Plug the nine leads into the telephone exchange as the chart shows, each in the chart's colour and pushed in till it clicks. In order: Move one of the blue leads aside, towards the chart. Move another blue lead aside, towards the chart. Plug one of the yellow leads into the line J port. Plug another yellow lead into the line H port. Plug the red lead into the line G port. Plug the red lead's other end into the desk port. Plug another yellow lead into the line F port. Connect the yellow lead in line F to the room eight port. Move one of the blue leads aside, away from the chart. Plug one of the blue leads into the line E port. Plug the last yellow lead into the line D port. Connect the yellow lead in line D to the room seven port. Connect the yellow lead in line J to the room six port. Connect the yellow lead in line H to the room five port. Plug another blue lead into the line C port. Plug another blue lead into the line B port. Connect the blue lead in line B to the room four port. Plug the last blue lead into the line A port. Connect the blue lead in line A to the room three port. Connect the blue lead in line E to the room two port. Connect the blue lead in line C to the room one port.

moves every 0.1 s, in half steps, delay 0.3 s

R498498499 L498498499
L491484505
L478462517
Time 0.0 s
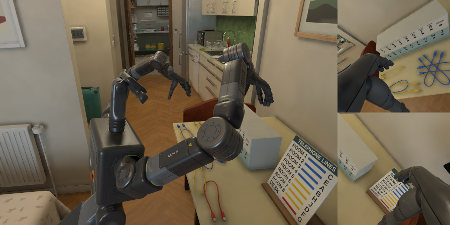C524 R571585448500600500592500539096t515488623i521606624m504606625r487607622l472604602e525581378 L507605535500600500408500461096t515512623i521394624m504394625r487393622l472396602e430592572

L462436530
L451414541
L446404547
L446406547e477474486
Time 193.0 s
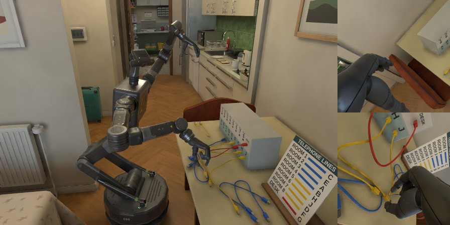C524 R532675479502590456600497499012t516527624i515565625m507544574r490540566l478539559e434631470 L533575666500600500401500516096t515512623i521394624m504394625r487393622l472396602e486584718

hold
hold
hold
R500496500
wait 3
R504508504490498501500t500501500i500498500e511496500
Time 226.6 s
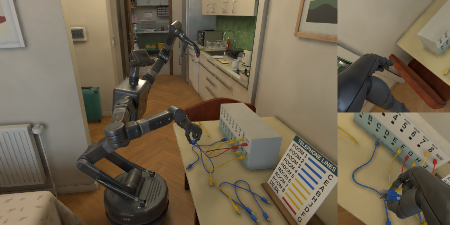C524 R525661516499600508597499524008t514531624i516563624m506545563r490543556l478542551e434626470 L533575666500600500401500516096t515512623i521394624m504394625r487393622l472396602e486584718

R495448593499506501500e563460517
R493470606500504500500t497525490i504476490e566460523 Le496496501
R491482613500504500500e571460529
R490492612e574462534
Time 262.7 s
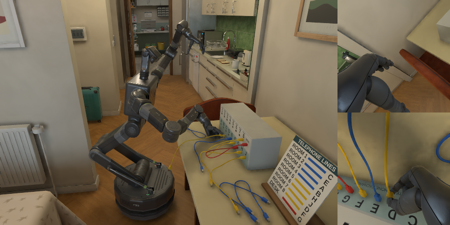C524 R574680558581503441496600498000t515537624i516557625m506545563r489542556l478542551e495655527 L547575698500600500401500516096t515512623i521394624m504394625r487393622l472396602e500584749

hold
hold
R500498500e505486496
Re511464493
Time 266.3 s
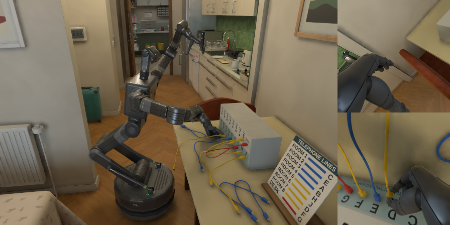C524 R574680558581503442496600499000t515537624i516557625m506545563r490543556l478542551e501630527 L547575698500600500401500516096t515512623i521394624m504394625r487393622l472396602e500584749

R505500509509504493500
R507500511509504493500
R507498509507502496500
hold
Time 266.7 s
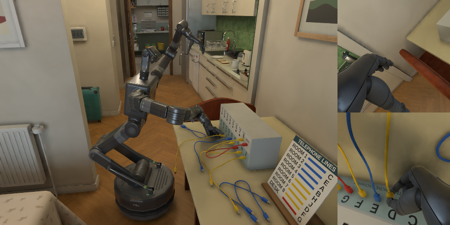C524 R574680558581503441497600500000t515537624i516557625m506545563r490543556l478542551e501630527 L547575698500600500401500516096t515512623i521394624m504394625r487393622l472396602e500584749

hold
hold
hold
hold
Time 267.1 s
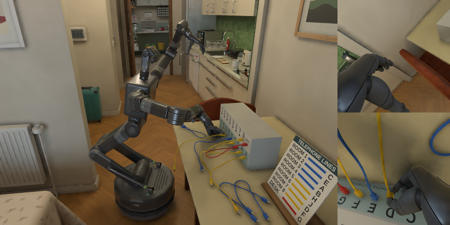C524 R576680560580504440500600505000t515537624i516557625m506545563r490543556l478542551e502631528 L547575698500600500401500516096t515512623i521394624m504394625r487393622l472396602e500584749

hold
hold
hold
hold
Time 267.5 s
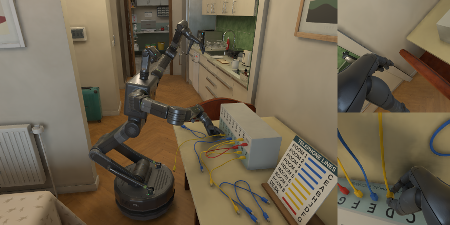C524 R576680560580504440500600505000t515537624i516557625m506545563r490543556l478542551e502631528 L547575698500600500401500516096t515512623i521394624m504394625r487393622l472396602e500584749

Ri506471485
hold
hold
hold
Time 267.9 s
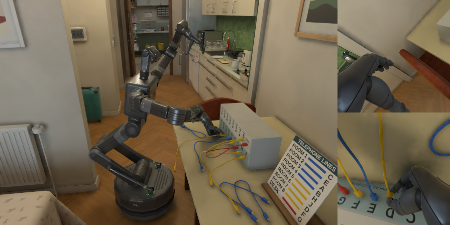C524 R576680560580504440499600505000t515537624i516557625m506545563r490543556l478542551e502631528 L547575698500600500401500516096t515512623i521394624m504394625r487393622l472396602e500584749

hold
hold
hold
hold
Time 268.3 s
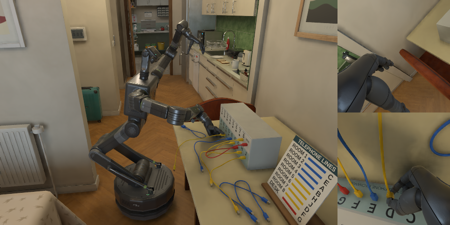C524 R576680560580504440500600505000t515537624i516557625m506545563r490543556l478542551e502631528 L547575698500600500401500516096t515512623i521394624m504394625r487393622l472396602e500584749

hold
hold
hold
hold
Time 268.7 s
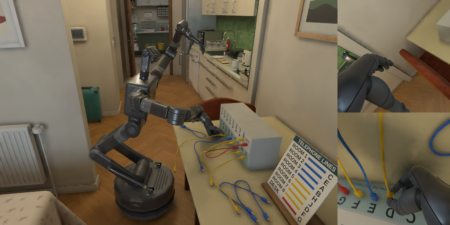C524 R576680560580504440500600505000t515537624i516557625m506545563r490543556l478542551e502631528 L547575698500600500401500516096t515512623i521394624m504394625r487393622l472396602e500584749

hold
hold
hold
hold
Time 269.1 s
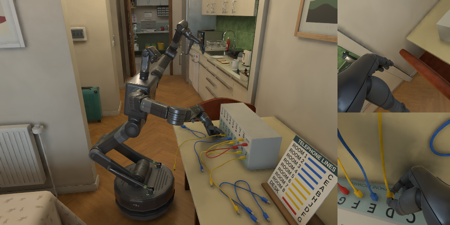C524 R576680560580504440500600505000t515537624i516557625m506545563r490543556l478542551e502631528 L547575698500600500401500516096t515512623i521394624m504394625r487393622l472396602e500584749

hold
hold
Rt503526489
hold
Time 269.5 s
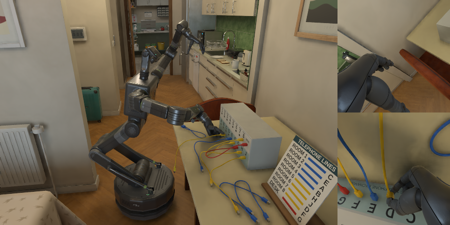C524 R576680560580504440500600505000t515537624i516557625m506545563r490543556l478542551e502631528 L547575698500600500401500516096t515512623i521394624m504394625r487393622l472396602e500584749

hold
hold
hold
hold
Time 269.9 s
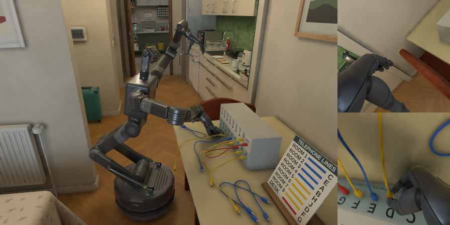C524 R576680560580504440500600505000t515536624i516557625m506545563r490543556l478542551e502631528 L547575698500600500401500516096t515512623i521394624m504394625r487393622l472396602e500584749

hold
hold
hold
hold
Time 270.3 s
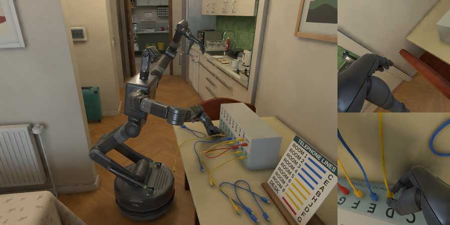C524 R576680560580504440500600505000t515536624i516557625m506545563r490543556l478542551e502631528 L547575698500600500401500516096t515512623i521394624m504394625r487393622l472396602e500584749

R502500499502502499500
R504500499
R506500500
R506498500
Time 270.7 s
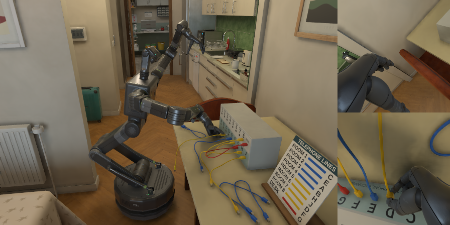C524 R576680560580504440500600505000t515536624i516557625m506545563r490543556l478542551e502631528 L547575698500600500401500516096t515512623i521394624m504394625r487393622l472396602e500584749

R506498500
R508498500
R506498500
R504498501
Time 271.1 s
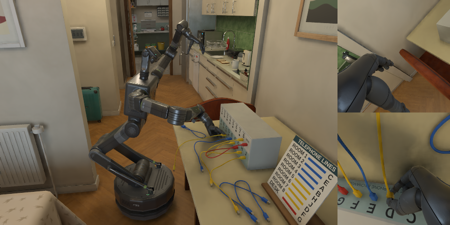C524 R577681560579504439500600506000t515536624i516557625m506545563r490543556l478542551e503631529 L547575698500600500401500516096t515512623i521394624m504394625r487393622l472396602e500584749

hold
R499498498
hold
hold
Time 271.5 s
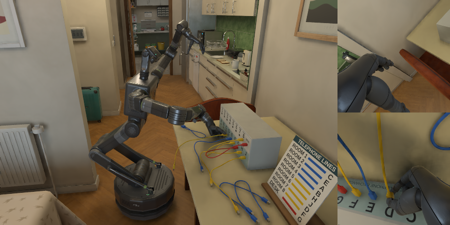C524 R579681560579504439500600506000t516536624i516557625m506545563r490543556l478542551e504632529 L547575698500600500401500516096t515512623i521394624m504394625r487393622l472396602e500584749

hold
hold
R504498501501502502500t503531485i507467481
R509496502499502504500t503536481i508463476
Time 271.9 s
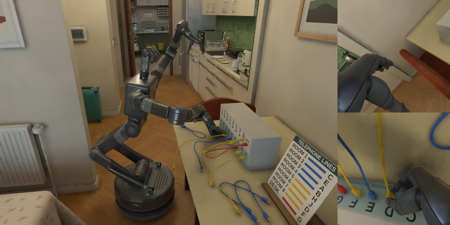C524 R579681560579504439500600506000t516536624i516557625m506545563r490543556l478542551e504632529 L547575698500600500401500516096t515512623i521394624m504394625r487393622l472396602e500584749

R511494501500502506500t504537480i509462475
R513494501500500506500
R513496503500500506500
R515494502499500504500
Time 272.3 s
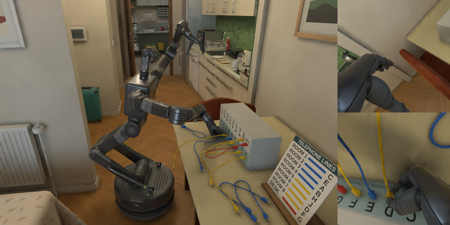C524 R580681560579505439498600506000t516537624i516557625m506545563r490543556l478542551e504631530 L547575698500600500401500516096t515512623i521394624m504394625r487393622l472396602e500584749

R517494502499498504500
R519494501t501536481
hold
Rt503537479i508462477
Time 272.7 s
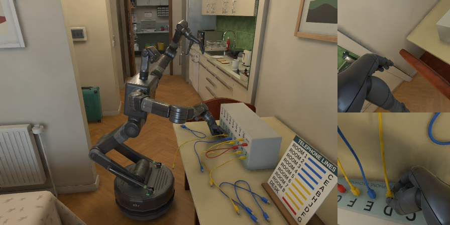C524 R581680561578508438493600505000t517537624i516557625m506545563r490543556l478542551e506631532 L547575698500600500401500516096t515512623i521394624m504394625r487393622l472396602e500584749

R516496500
hold
hold
hold
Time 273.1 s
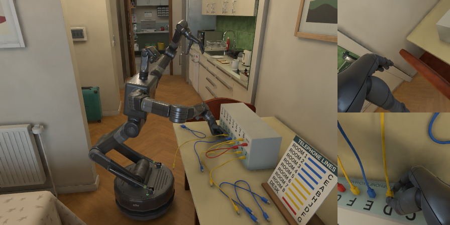C524 R581680561578510438492600505000t518538623i516558625m506545563r490543556l478542551e506631533 L546575698500600500401500517096t515512623i521394624m504394625r487393622l472396602e500584749

R508496498500496500500
R503496495500494500500
R502496493501490502500
R502496493501488502500
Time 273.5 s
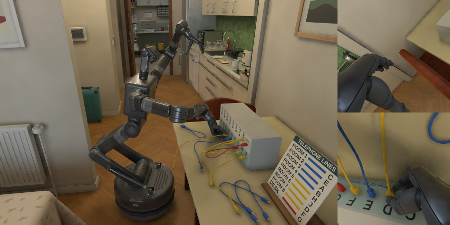C524 R581680561578510438492600505000t519539623i516558625m506545563r490543556l478542551e506631533 L546575698500600500401500516096t515512623i521394624m504394625r487393622l472396602e500584749

R507496494500490500500
R511496495500496500500
R516496498
R518496497
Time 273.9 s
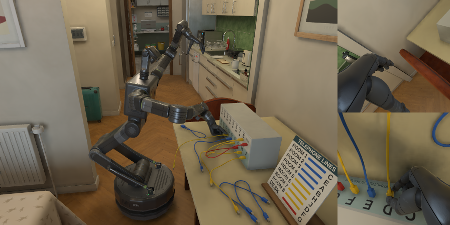C524 R581680561581511443490599504000t518539623i516558625m506545563r490543556l478542551e504630530 L547575698500600500401500516096t515512623i521394624m504394625r487393622l472396602e500584749

R518496497
R518496497
hold
hold
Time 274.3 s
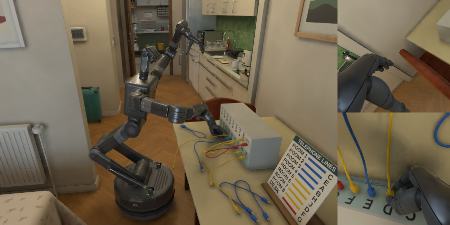C524 R581680560582512444489599504000t518539623i516559626m506545563r490543556l478542551e504630530 L547575698500600500401500516096t515512623i521394624m504394625r487393622l472396602e500584749

hold
hold
R522496496500498500500
R524496497501498502500
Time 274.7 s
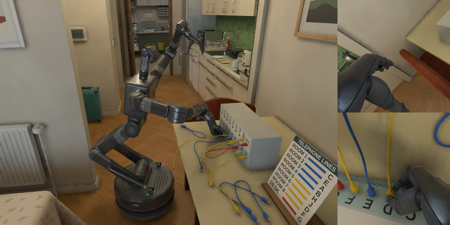C524 R581680561582512444489599504000t518540623i516559626m506545563r490543556l478542551e504630530 L546575698500600500401500516096t515512623i521394624m504394625r487393622l472396602e500584749

hold
hold
hold
hold
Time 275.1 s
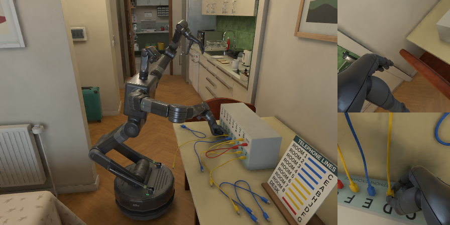C524 R582680561582513444487599504000t519540623i516559626m506545563r490543556l478542551e504630531 L546575698500600500401500516096t515512623i521394624m504394625r487393622l472396602e500584749

hold
hold
hold
hold
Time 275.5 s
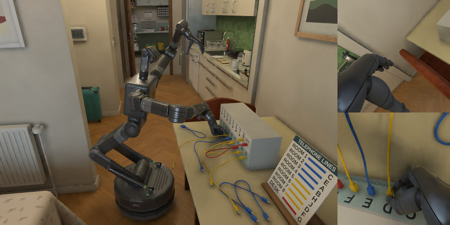C524 R582680561582513444487599504000t519540623i516559626m506545563r490543556l478542551e505629531 L546575698500600500401500516096t515512623i521394624m504394625r487393622l472396602e500584749

hold
hold
hold
hold
